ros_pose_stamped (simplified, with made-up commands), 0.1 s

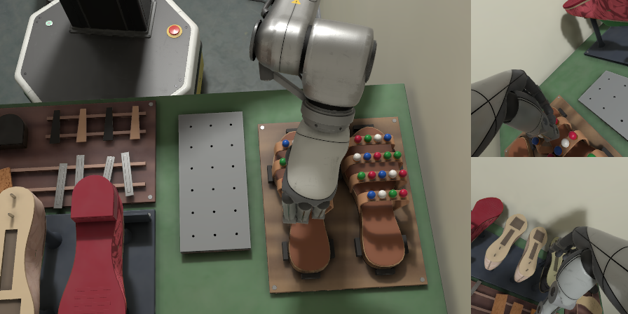R 629 55 303, 0 0 -100, 100 0 0, 104, tips 9 -10 133, 25 112 135, 7 113 135, -11 113 131. L 627 538 90, 7 -1 -100, -99 12 -7, 0, tips 19 -45 122, 19 -60 124, 7 -47 80, -11 -43 71. Base. Camera 862 483 839, -37 -5 -93, -9 100 -2
right_pose: {position: {x: 0.6295, y: 0.0549, z: 0.3026}, orientation: {x: 0.707, y: 0.707, z: -0.001, w: 0.000}}
right_gripper: {position: 0.1037}
right_thumb: {thumb_x: 0.0088, thumb_y: -0.0100, thumb_z: 0.1331}
right_index: {index_x: 0.0249, index_y: 0.1122, index_z: 0.1349}
right_middle: {middle_x: 0.0065, middle_y: 0.1127, middle_z: 0.1354}
right_ring: {ring_x: -0.0114, ring_y: 0.1131, ring_z: 0.1314}
left_pose: {position: {x: 0.6271, y: 0.5378, z: 0.0903}, orientation: {x: -0.663, y: 0.748, z: -0.027, w: 0.025}}
left_gripper: {position: 0.0000}
left_thumb: {thumb_x: 0.0187, thumb_y: -0.0446, thumb_z: 0.1220}
left_index: {index_x: 0.0195, index_y: -0.0597, index_z: 0.1239}
left_middle: {middle_x: 0.0066, middle_y: -0.0467, middle_z: 0.0798}
left_ring: {ring_x: -0.0107, ring_y: -0.0432, ring_z: 0.0712}
base: {forward: 0.0000, left: 0.0000, turn_left: 0.000}

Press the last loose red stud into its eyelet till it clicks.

right_pose: {position: {x: 0.6301, y: 0.0553, z: 0.3015}, orientation: {x: 0.707, y: 0.707, z: -0.001, w: 0.000}}
left_pose: {position: {x: 0.6266, y: 0.5383, z: 0.0720}, orientation: {x: -0.663, y: 0.748, z: -0.026, w: 0.025}}
left_thumb: {thumb_x: 0.0187, thumb_y: -0.0501, thumb_z: 0.1200}
left_index: {index_x: 0.0204, index_y: -0.0511, index_z: 0.1204}
left_middle: {middle_x: 0.0066, middle_y: -0.0468, middle_z: 0.0768}
left_ring: {ring_x: -0.0107, ring_y: -0.0438, ring_z: 0.0681}
